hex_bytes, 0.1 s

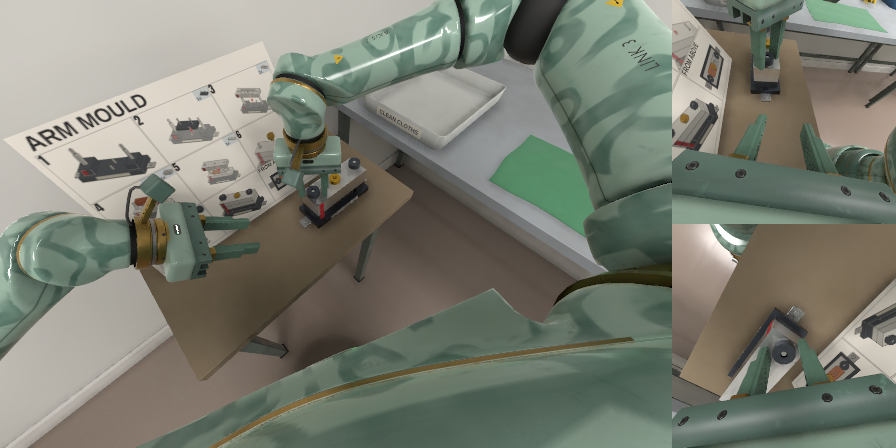R -48 391 314, 0 100 0, -100 0 -5, 36. L -158 367 194, 70 60 39, 49 0 -87, 45. Base. Camera 482, 0 86 51, 100 0 0

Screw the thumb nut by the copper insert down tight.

8037FB7FD800800831AC6800800800800800800986800800800
